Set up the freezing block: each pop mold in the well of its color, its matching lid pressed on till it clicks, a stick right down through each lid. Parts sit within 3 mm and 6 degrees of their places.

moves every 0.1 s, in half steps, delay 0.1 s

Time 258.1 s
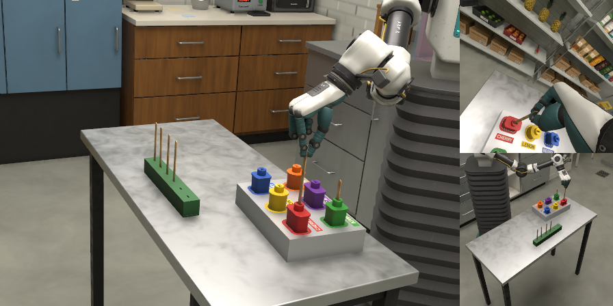C521 R544605529497600497403496476000t515538624i517550625m506545563r490543556l478542550e602586605

hold
R503518503
R504540501
R504564501
R504574501500500500500
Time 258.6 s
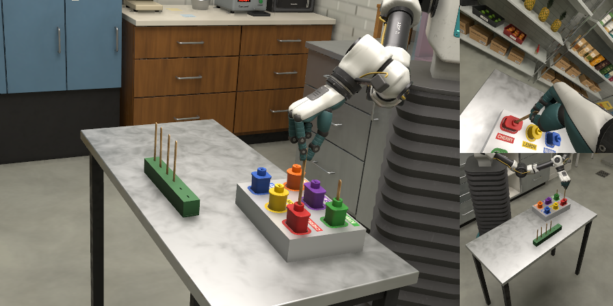C521 R544610529497600497403496476000t515539624i517550625m506545563r490543556l478542550e602588606

R503578503
R503572503
R503556503
R503536503
R503518503
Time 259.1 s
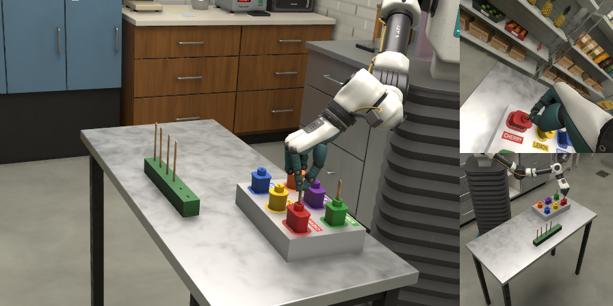C521 R544626529497600497403496476000t515539624i517550625m506545563r490543556l478542550e603592609

hold
hold
Rt502507498i501495498
Rt500499500i500501500
Rt500498500i500502501
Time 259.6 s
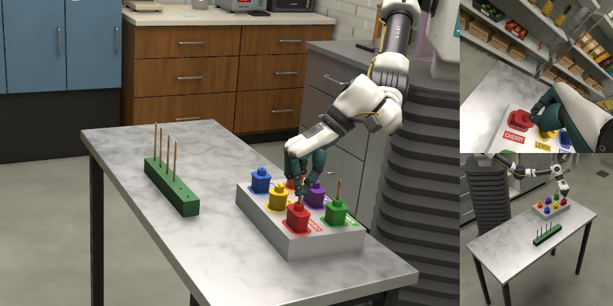C521 R544627529497600497403496476000t515537624i517550625m506545563r490543556l478542550e603592609

Rt500497500i499504501
Rt500493500i498515501m500499503r500499502l500499501
Rt500492500i497516500m500500506r500497503l501498505
Rt500497500i499508499m500499504r500498506l500499504
Rt500502500i500501499m500498505r500499504l501498504
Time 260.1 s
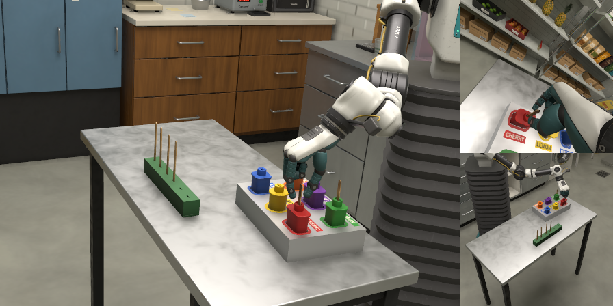C521 R544628529497600497403496476010t515529624i515564626m506544568r490540560l478540554e603592609

Ri500497500m500499504l501499504
Rm500499503r500500502l501499504
Rt500501500m500500502r500500502
Rm500500502r500500502
Rm500501502r500500502l500500501
R504494501t500496500i500504500r500500502
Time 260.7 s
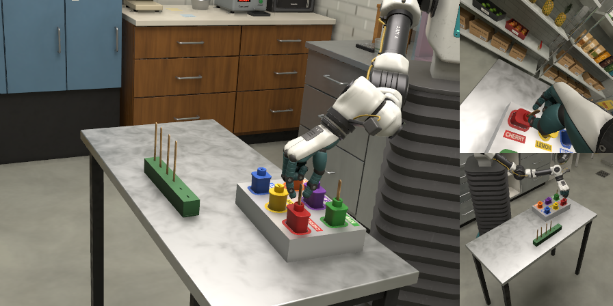C521 R544628529497600497403496476004t515532624i515561626m506543573r490540564l479539559e603592609

R502476501
R501456502
R489436511
R472430525
R445444547500498500500
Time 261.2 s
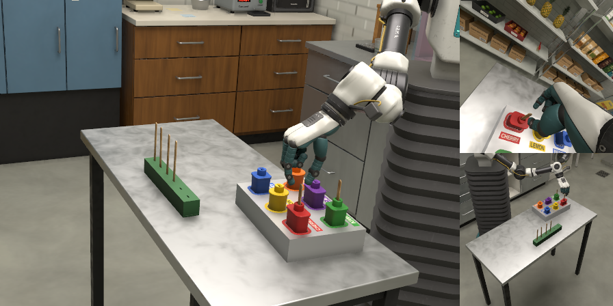C521 R543619530497600497403496476010t515529624i516565626m506543574r490540566l479539560e602591609

R426468565502496499500
R413484575
R411488575500496500500
R413490573
R413490573502498501500
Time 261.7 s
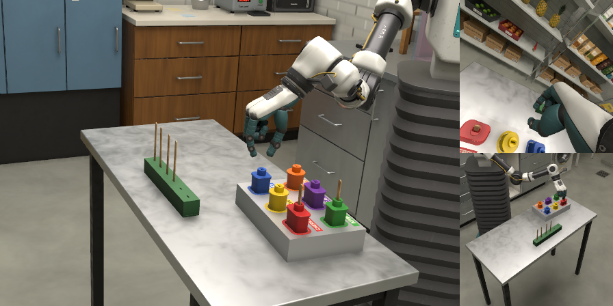C521 R520613548498600497404497473010t515529624i516565626m506543574r490540566l479539560e584594621

R413490573502498501500
R413490573502496501500
R413490573
R411488575500498500500
R411490575499496502500
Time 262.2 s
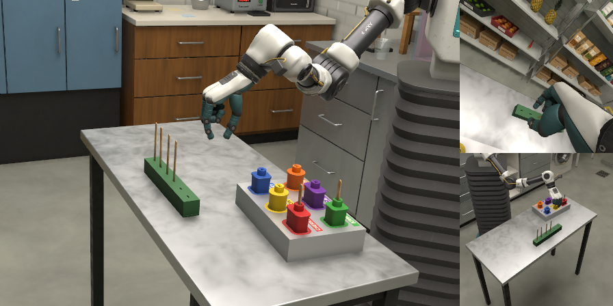C521 R497611567498600499404497471010t515529624i516565626m506543574r490540566l479539560e566591637

R413494573
R421506569502498501500
R429518561502498501500
R456528540
R480530519
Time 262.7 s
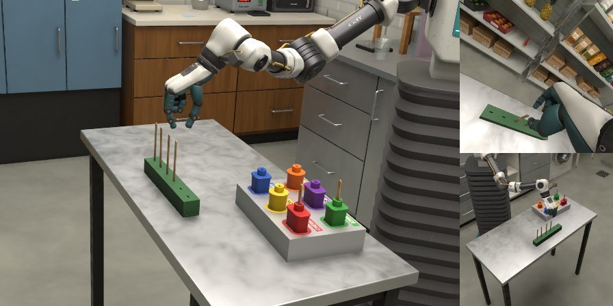C521 R478614582497600500405497468010t515529624i516565626m506543574r490540566l479539560e556586649

R498520506
R502508501
hold
hold
hold
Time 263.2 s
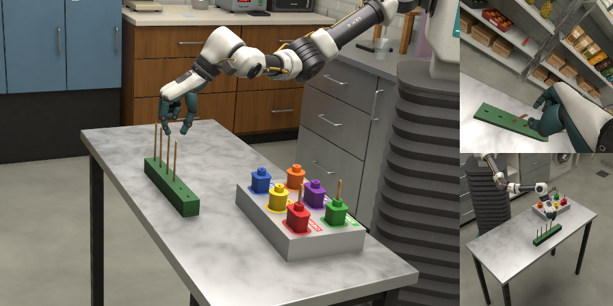C521 R477618583497600500405497468010t515529624i516565626m506543574r490540566l479539560e556586651

R504506499500498500500
R507518496
R507530496
R505534495498500499500i499499500
R504528499t500505499i500495499m500500499l500500499
R504520501t500503500i500498500m500500501l501500500
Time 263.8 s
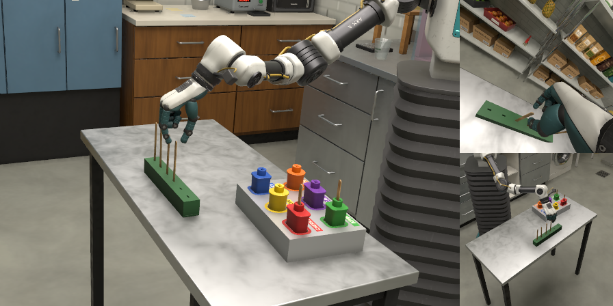C521 R477625582498600499406497467010t515529624i515564626m506543574r490540566l479539560e558588649

R504510501t501504499i501496499m500500499
Rt500498500i500501500m500500501
Rt500499500
Rt500502501i500497501
hold
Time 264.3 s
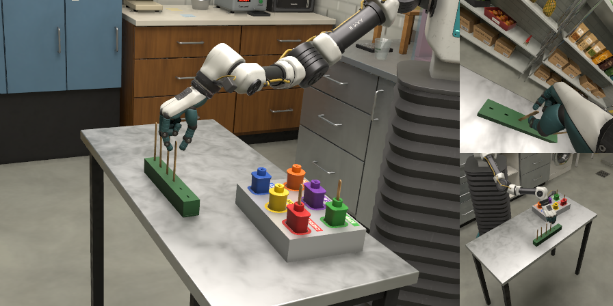C521 R478627582498600499406497467007t515531624i516562625m506543574r490540566l479539560e558589649

Rt500504500i500495500
Rt500505500i501493500
Ri501494500
Rt500504500i501494499
Rt500504500
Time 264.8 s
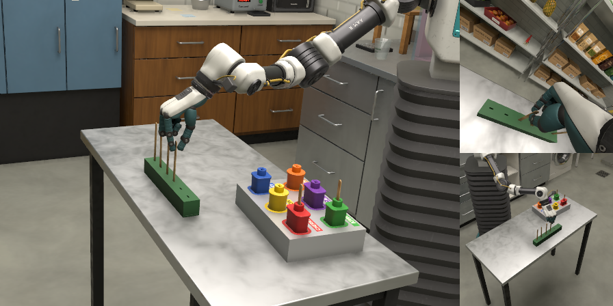C521 R478627582498600499406497467000t515537624i517553626m506543575r490540566l479539560e558589649

Rt500501499i500497499
Rt500505498i501493498m500500498r500500499l500500499
Rt501509497i502489496m500500497r500500497l500500497
Rm500500497
Rm500500497r500500497l501500497
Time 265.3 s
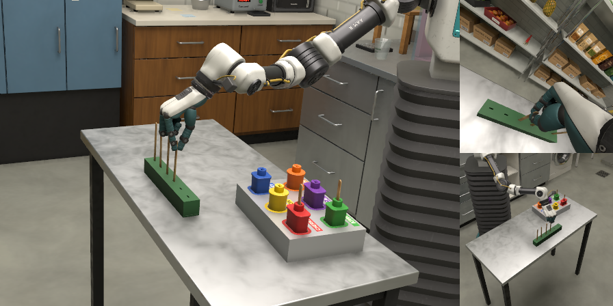C521 R478627582498600499406497467000t515538624i517550625m506543572r490540563l479539557e558589649

R503486503m500500497r500500497
R503468503t501509497m500500497r500500497l501500498
R501450502m500500497r500500497l500500498
R504436499
R518430497m500500497r500501497l500501498
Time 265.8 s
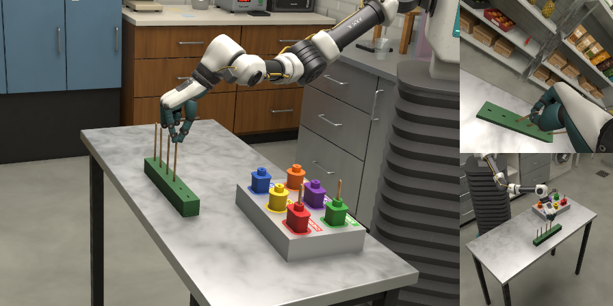C521 R477621582498600499406497467000t515539624i517551625m506543568r490540559l479539554e557587650

R544426489500502500500
R571438482m500500497
R592452476500502500500m500501498r499501499l500501499
R601464472501502498500
R606470471499504498500
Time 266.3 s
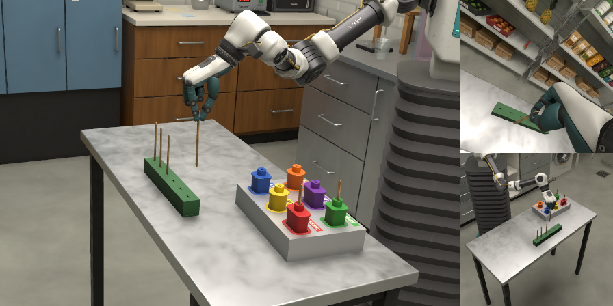C521 R492606578497600499405497469000t515539624i517551625m506544564r490541557l479541552e557588651

R606472471m500501499r500502499l500501499
R605474473500502500500
R605474473500502500500
R606472471501504498500
R606472471
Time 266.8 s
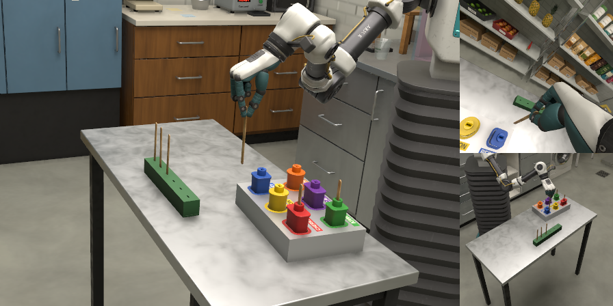C521 R521599570497600498404497472000t515539624i517551625m506545563r490543556l478542551e573598638

R606472469501502498500
R604472471498502499500
R603474473498504499500
R601484474
R596498475500502500500
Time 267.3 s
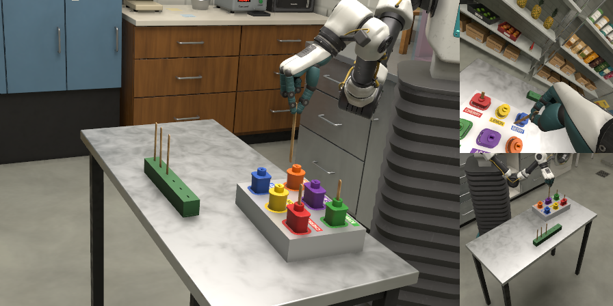C521 R547593562498600497403497474000t515539624i517551625m506545563r490543556l478542551e596601622

R574514481500502500500
R540524492
R515524500
R504514501
hold
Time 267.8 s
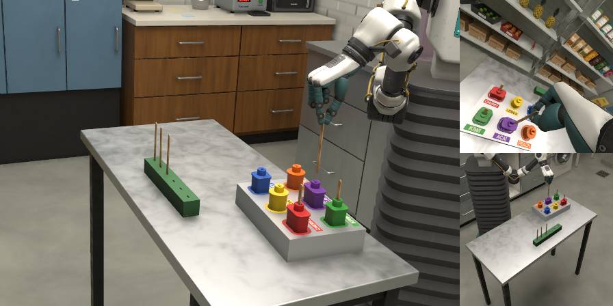C521 R557598560498600497403497475000t515539624i517551625m506545563r490543556l478542551e608604620

hold
hold
hold
hold
hold
R502506501499504502500
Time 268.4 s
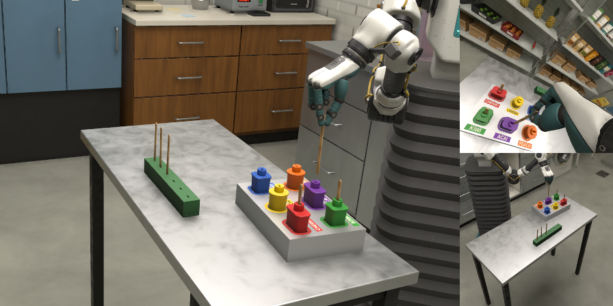C521 R557598559498600497403497475000t515539624i517551625m506545563r490543556l478542551e608604620

R504516499499506504500t502509497i501491497
R506520500499506504500
R506516500498506501500
R504514501
R501514502
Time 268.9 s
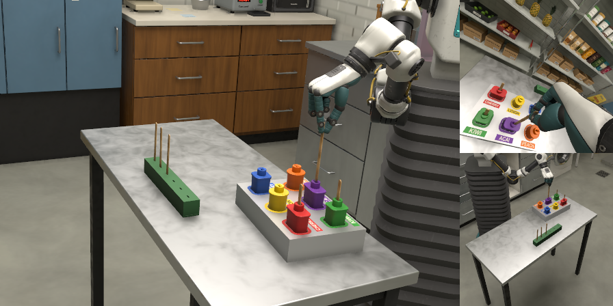C521 R557603559496600496402495480000t516539624i517551625m506545563r490543556l478542551e610605622

R501512502
R502514501
R502508501
R502506501
hold
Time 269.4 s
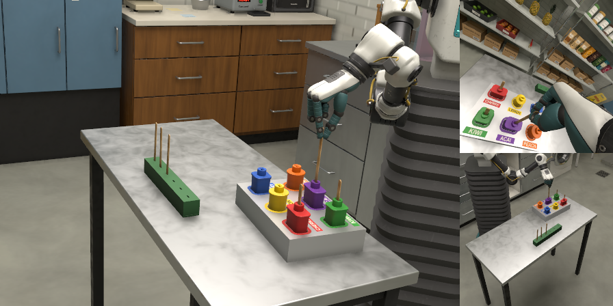C521 R557606559496600495402495480000t516539624i517551625m506545563r490543556l478542551e610607624

hold
hold
Rt502513496i502489496
Rt502514495i502488495
hold
Ri502487495
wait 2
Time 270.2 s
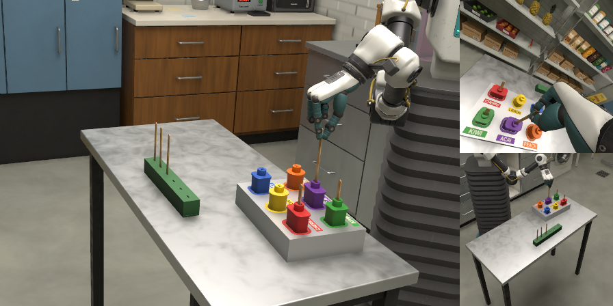C521 R557606559496600495402495480000t515540624i517551626m506545563r490543556l478542551e611607624

R504516501502498501500
R504536501502496501500
R506558502500494500500
R504570501500492500500
R504574501
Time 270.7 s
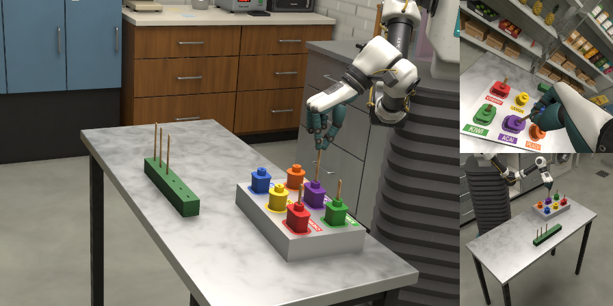C521 R557615559496600495403495477000t515539624i517551625m506545563r490543556l478542551e612610629

R504570501
R504552501
R504534501
hold
R502508501
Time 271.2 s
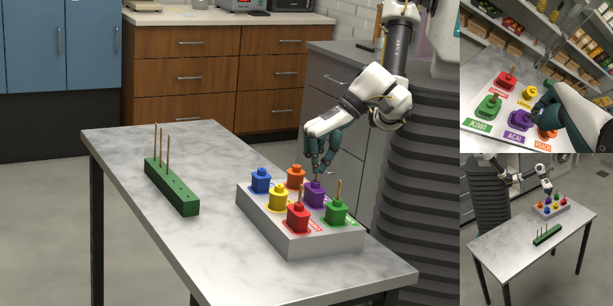C521 R557626559496600495403495476000t515540624i517551625m506545563r490543556l478542551e613612633

hold
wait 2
Rt501506498i501493498
Rt500501500i500501500
Rt500498500i500502500
Rt500496500i499504500
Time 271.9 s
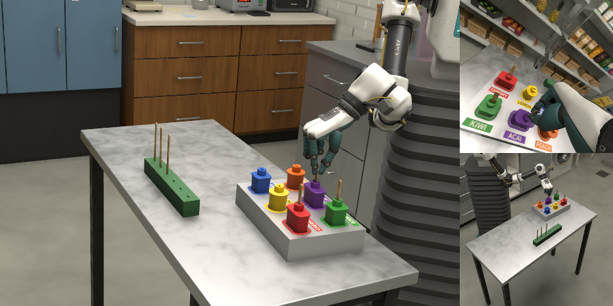C521 R557627559496600496403495476000t515538624i516552626m506545563r490543556l478542551e613613634

Rt500493500i499509500m500500502r500499502l500499501
Rt500493500m500498506r500497503l501497503
Rt500498500i499505500m500499504r500498506l501498505
Rm500499506r500499504l500499503
Rm500500505r500500503l500500502
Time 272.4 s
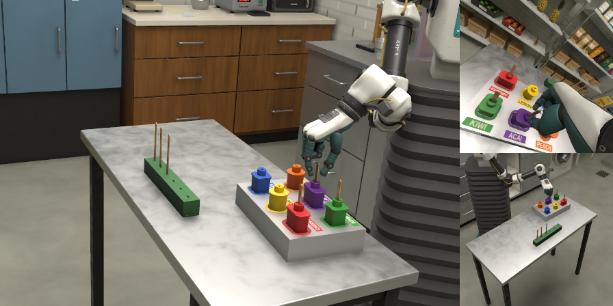C521 R557627559496600496403495476006t515532624i515561626m507544568r490540561l479539555e613613634

Rm500500505r500500502l500500502
Rr500500502
Rm500500502r500500502l500500502
Rr500500502
R503494503t500496501i500504500r500500502l501500502
R503482503
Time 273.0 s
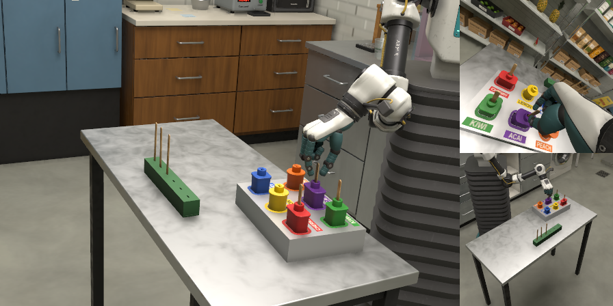C521 R557627559496600496403495476006t515532624i515562626m507544574r490540565l478539558e613613634

R504470501t500496500
R502454501
R502448501
R502450501
R502460501
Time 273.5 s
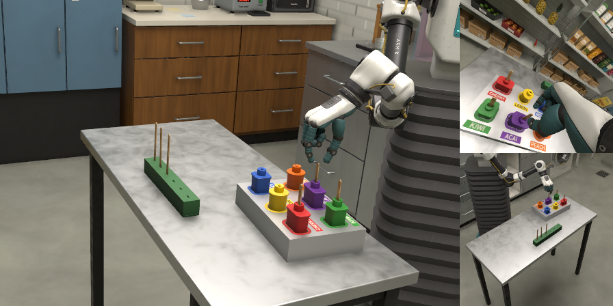C521 R557617559496600496403495476011t515528624i515565626m507544574r490540566l479539559e612610630

R503476503
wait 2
R502498501
hold
B500500495
B499500481
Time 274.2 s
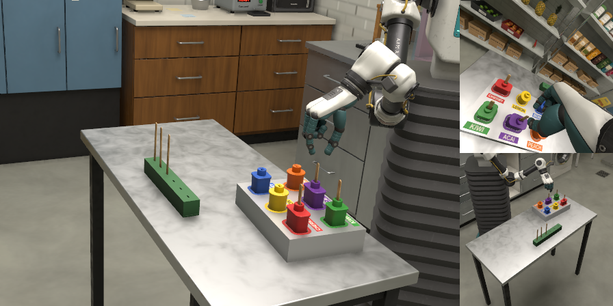C521 R557615559496600496403495476011t515528624i515565626m507544574r490540566l479539559e612610629

B499500463
B499499452
B499499452
B498499463
B499500481
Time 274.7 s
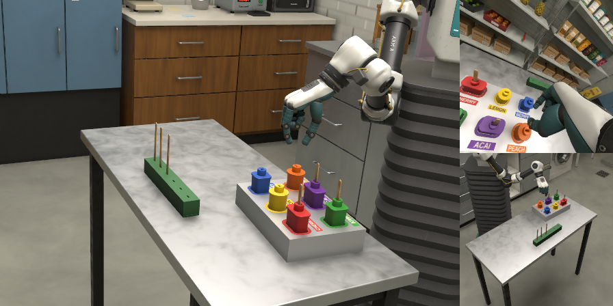C521 R543615576495600496401495490011t515528624i515565626m507544574r490540566l479539559e607610638

hold
hold
hold
hold
hold
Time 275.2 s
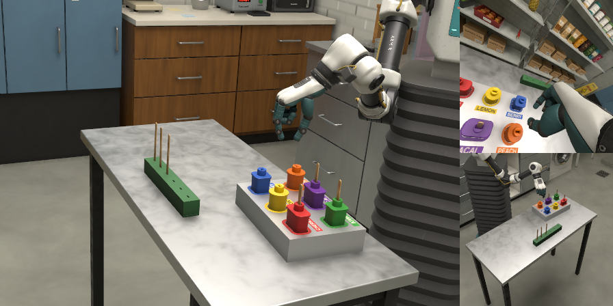C521 R542615578495600496400495492011t515528624i515565626m507544574r490540566l479539559e607610638

hold
hold
hold
R484494504500498500500
R460494510500496500500
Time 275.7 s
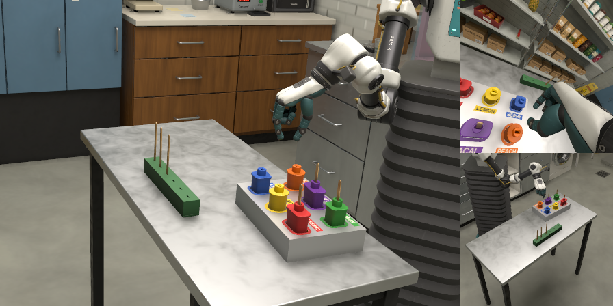C521 R542615578495600496400495492011t515528624i515565626m507544574r490540566l479539559e606610639

R429492518500494500500
R407490522502492501500
R396488523502490501500
R394488523501488498500
R396486523501490498500
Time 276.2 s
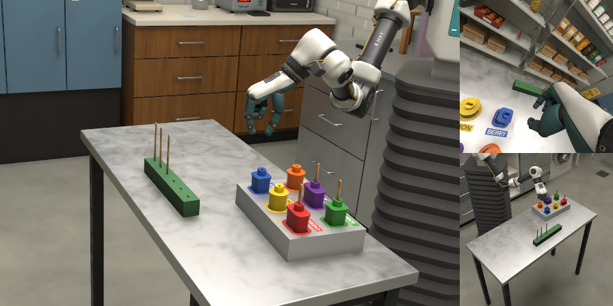C521 R520614583496600498401496485011t515528624i515565626m507544574r490540566l479539559e584605647

R396486525500490500500
R394486524501490502500
R394488524501490502500
R394488524500490500500
R396490523500490500500
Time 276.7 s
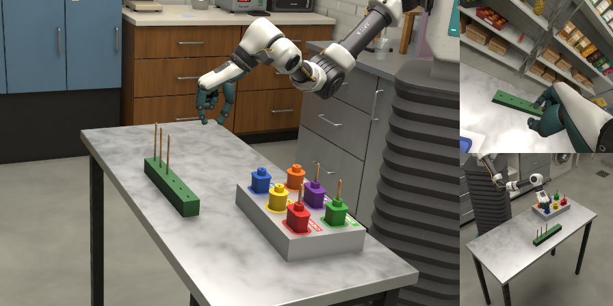C521 R492611589497600499403497476011t515528624i515565626m507544574r490540566l479539559e566593652

R405504521499490502500
R420520517501490502500
R453530512501492502500
R482530503
R500520500
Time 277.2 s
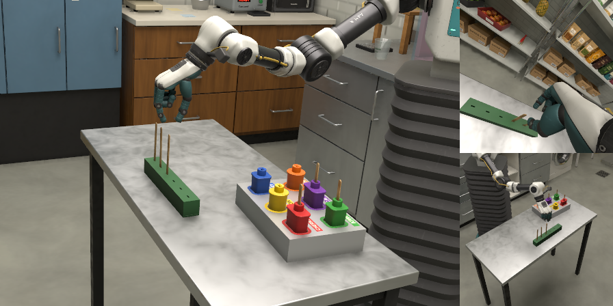C521 R472616593498600499405498468011t515528624i515565626m507544574r490540566l479539559e560584650

R504508501
hold
R504498501
hold
hold
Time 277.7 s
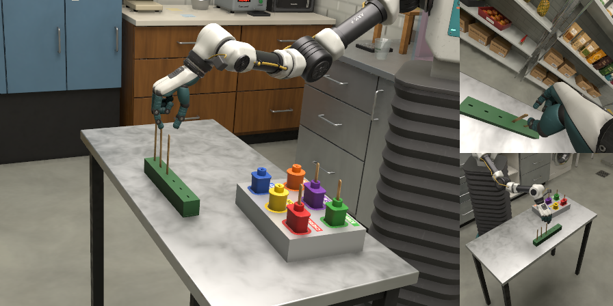C521 R472618594497600499405497468011t515528624i515565626m507544574r490540566l479539559e560585650

hold
hold
R507514498500498500500t500501500
R510532494i500499500
R509542496t500505499i500495499m500500499
R506536500t500503500i500498500m499500500
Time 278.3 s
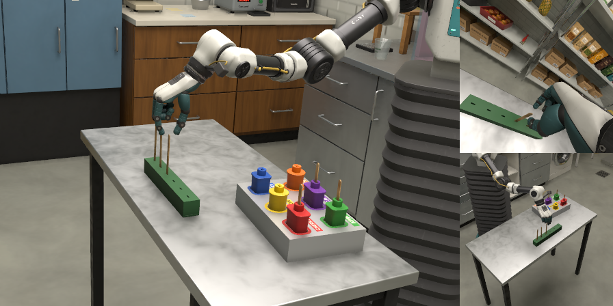C521 R473624592497600499406497467009t515530624i516563625m507544574r490540566l479539559e561586649

R504520501t500504499i500496499
R504504501500500500500t500498500i500501500
Rt500499500
Rt500502501i500497501
hold
Rt500504500i500495500
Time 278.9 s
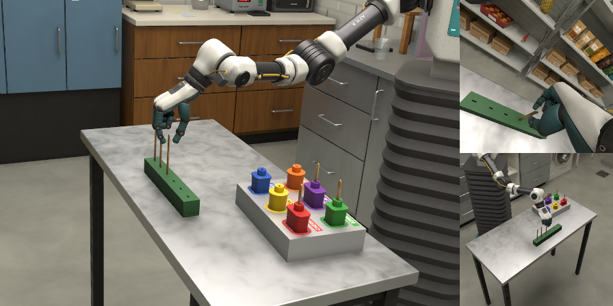C521 R473627592497600499406497467005t515532624i516560626m506544574r490540566l479539559e562587649

Rt500505500i501493500
Rt500505500i501494500
Rt500504500i501494499
Rt500505500
Rt500502499i501496499
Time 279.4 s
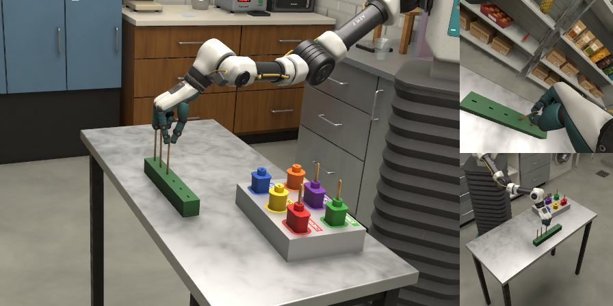C521 R473627592498600499406497467000t515538625i517552626m506544574r490540566l479539559e562587649

Rt500506497i501492497m501500498r500500499l500500499
Rt501509497i502488496m501500497r500500497l500500497
Rt501510497m500500497
Ri501491497m500500497r500500497l501501497
R503486503m500500497r500500497
